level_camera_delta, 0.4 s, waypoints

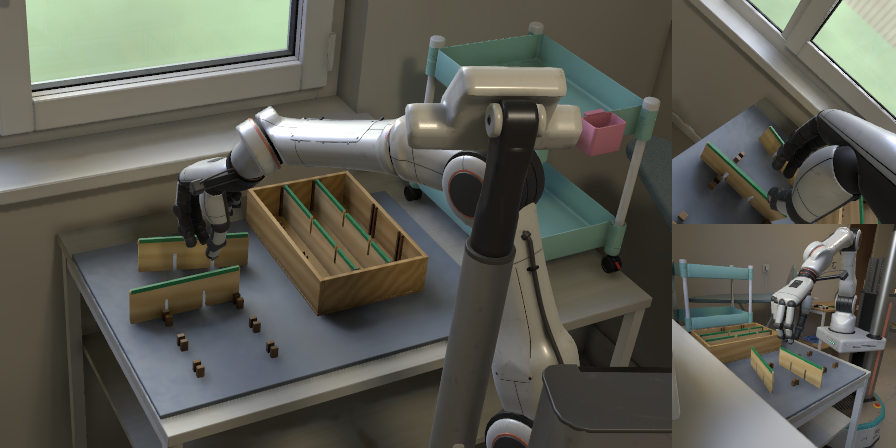R -127 1064 1554, 0 100 2, -60 -1 80, 24, tips 21 44 176, 34 89 178, 9 89 178, -14 57 93, -31 55 85. Base. Camera 1945, 5 54 84, 100 -9 0

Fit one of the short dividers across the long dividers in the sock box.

R473518480498517500499t500500500i500500500m500499500r500500500l501501499 B500500500
